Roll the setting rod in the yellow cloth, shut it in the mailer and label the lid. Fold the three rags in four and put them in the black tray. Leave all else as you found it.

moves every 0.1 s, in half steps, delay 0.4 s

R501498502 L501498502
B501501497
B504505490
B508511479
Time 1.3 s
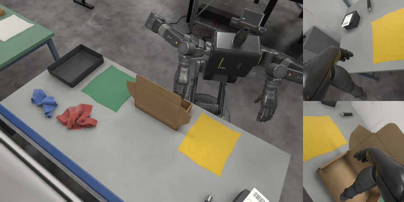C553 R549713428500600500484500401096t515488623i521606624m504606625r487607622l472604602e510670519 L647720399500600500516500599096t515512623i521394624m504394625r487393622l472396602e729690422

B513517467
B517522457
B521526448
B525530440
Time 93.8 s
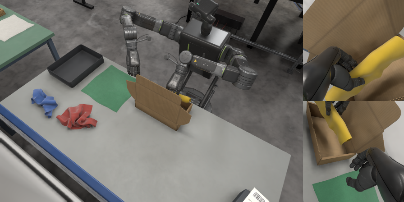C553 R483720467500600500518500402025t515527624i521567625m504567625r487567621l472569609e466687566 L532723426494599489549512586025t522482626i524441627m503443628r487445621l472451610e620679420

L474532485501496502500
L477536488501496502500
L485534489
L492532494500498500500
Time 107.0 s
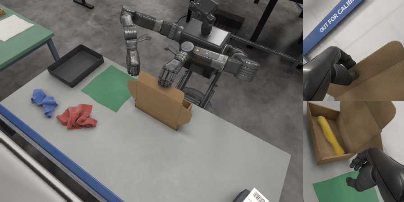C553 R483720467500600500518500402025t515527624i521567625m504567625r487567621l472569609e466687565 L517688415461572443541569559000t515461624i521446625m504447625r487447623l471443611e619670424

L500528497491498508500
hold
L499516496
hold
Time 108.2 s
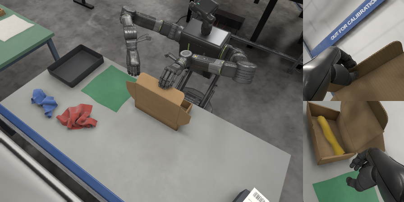C553 R483720467500600500518500402025t515527624i521567625m504567625r487567621l472569609e466687565 L518692416454556432532583547000t515460623i522446625m504446626r488446622l472445610e617673423

L499520496485498510500e482512500
L500520497485500510500e482514500
L499522496485500510500
L500520494486498512500
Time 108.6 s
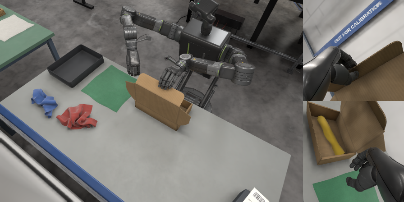C553 R483720467500600500518500402025t515527624i521567625m504567625r487567621l472569609e466687565 L518693416451547427527588539000t515459624i522446625m504446626r487446622l471445610e616675422

L499522493486498512500
L498522491486500512500
L498524491485500510500
L497522490485498510500
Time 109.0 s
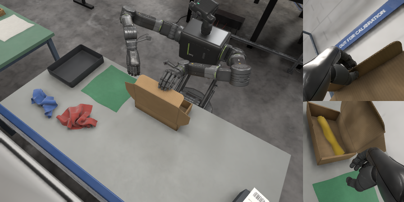C553 R483720467500600500518500402025t515527624i521567625m504567625r487567621l472569609e466687565 L518695415448535422520594528000t515459624i522446625m504446626r487446622l471445610e614677422

L497522490485498510500e477520501
L497520490489500509500e481512503
L498514491492500506500t501490496m501506497l501500500e486512502
L499508496l501501500
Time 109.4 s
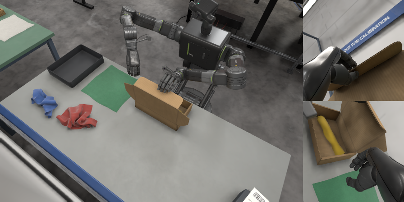C553 R483720467500600500518500402025t515527624i521567625m504567625r487567621l472569609e466687565 L517698414445522419512598518000t515459624i522446625m504446626r487446622l471446609e610681421

hold
hold
hold
L499508496500500500500
